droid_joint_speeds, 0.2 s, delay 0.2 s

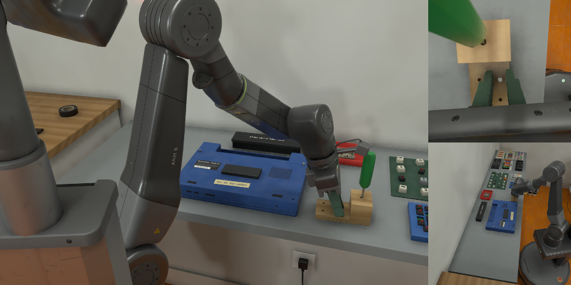R joints 51 29 100 -23 42 68, 265 -444 851, -8 -32 -95, -97 23 0, 17. Torso joints 326. Base. Camera -486 -192 1438, 88 3 -47, 0 -100 -5

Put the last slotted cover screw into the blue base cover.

[0.00, 0.00, 0.00, 0.00, 0.00, 0.00, 0.93, 0.000, 0.000, 0.000, 0.00]
